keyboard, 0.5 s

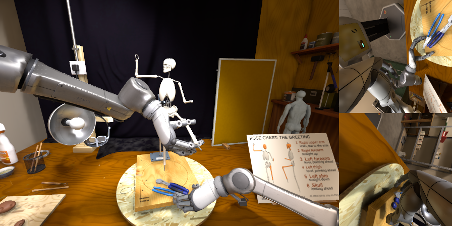R 74 472 459, -44 52 73, -77 21 -61, 80, tips 11 4 133, 25 99 135, -5 100 135, -17 98 132. L 75 197 405, 91 31 28, 1 -69 72, 59, tips 9 11 133, 25 -83 136, 5 -47 124, -17 -68 136. Base. Head 0 15. Camera 544, 0 26 97, 100 0 0

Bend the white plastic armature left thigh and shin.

R> x1 middle -1 -2 0 L> f8 w1 i1 x11
